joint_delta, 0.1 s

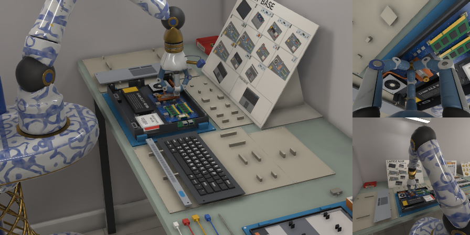R joints -37 30 -43 109 26 51 143, 491 19 21, -1 0 -100, -95 -31 1, 9, tips 0 -13 132, 11 6 132, -11 6 132. Torso joints 448. Base. Camera -69 -1615 832, 29 84 -46, 94 -34 -3

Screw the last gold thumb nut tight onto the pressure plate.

R494504494501504499502491t500502499i496498498m503497498 B500500500
